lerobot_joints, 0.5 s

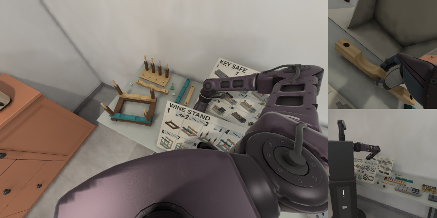R joints 76 63 -119 96 110 -61 -120, 327 -285 39, 10 -8 -99, -77 62 -13, 19, tips 13 24 104, 20 55 106, 5 56 105, -8 34 49, -18 34 44. Torso joints 723. Base. Camera 112 -18 644, 44 -10 -89, -23 -97 0
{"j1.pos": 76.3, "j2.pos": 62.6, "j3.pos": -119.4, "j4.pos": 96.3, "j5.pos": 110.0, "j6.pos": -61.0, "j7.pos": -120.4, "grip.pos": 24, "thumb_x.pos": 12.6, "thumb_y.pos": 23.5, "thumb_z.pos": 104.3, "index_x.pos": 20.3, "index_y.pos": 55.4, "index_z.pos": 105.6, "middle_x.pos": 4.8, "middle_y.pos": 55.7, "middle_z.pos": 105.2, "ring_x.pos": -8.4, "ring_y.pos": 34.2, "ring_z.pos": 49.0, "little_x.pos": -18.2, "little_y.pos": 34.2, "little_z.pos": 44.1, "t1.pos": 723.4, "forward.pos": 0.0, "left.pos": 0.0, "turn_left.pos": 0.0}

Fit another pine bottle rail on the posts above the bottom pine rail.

{"j1.pos": 90.5, "j2.pos": 67.1, "j3.pos": -118.2, "j4.pos": 104.1, "j5.pos": 116.1, "j6.pos": -64.6, "j7.pos": -98.1, "grip.pos": 6, "thumb_x.pos": 14.4, "thumb_y.pos": 39.3, "thumb_z.pos": 99.6, "index_x.pos": 19.1, "index_y.pos": 47.2, "index_z.pos": 103.4, "middle_x.pos": 4.5, "middle_y.pos": 48.8, "middle_z.pos": 102.9, "ring_x.pos": -8.5, "ring_y.pos": 34.7, "ring_z.pos": 47.9, "little_x.pos": -17.9, "little_y.pos": 34.3, "little_z.pos": 43.9, "t1.pos": 720.1, "forward.pos": 0.1, "left.pos": 0.1, "turn_left.pos": 0.0}
